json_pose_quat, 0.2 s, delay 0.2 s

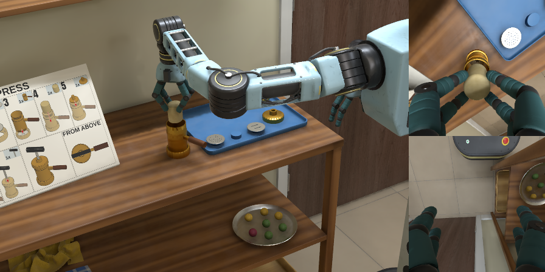R 406 -63 -25, 0 0 -100, 0 100 0, 112, tips 19 -66 131, 19 66 131, -19 66 131, -19 -66 131. L 426 536 161, 0 1 -100, -64 -77 0, 24, tips 19 20 130, 19 -20 130, -19 -20 130, -19 19 130. Base. Camera -991 1034 948, 79 -33 -51, -41 -91 -5
{"right": {"position": [0.406, -0.063, -0.025], "rotation": [0.001, 0.000, -1.000, 0.001], "gripper": 0.112, "thumb": [0.019, -0.066, 0.131], "index": [0.019, 0.066, 0.131], "middle": [-0.019, 0.066, 0.131], "ring": [-0.019, -0.066, 0.131]}, "left": {"position": [0.426, 0.536, 0.161], "rotation": [0.003, -0.941, 0.338, 0.001], "gripper": 0.024, "thumb": [0.019, 0.020, 0.130], "index": [0.019, -0.020, 0.130], "middle": [-0.019, -0.020, 0.130], "ring": [-0.019, 0.019, 0.130]}, "base": [0.000, 0.000, 0.000]}

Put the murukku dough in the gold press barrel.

{"left": {"position": [0.427, 0.536, 0.141], "gripper": 0.009, "thumb": [0.019, 0.018, 0.129], "index": [0.019, -0.015, 0.129], "middle": [-0.019, -0.015, 0.129], "ring": [-0.019, 0.015, 0.129]}}
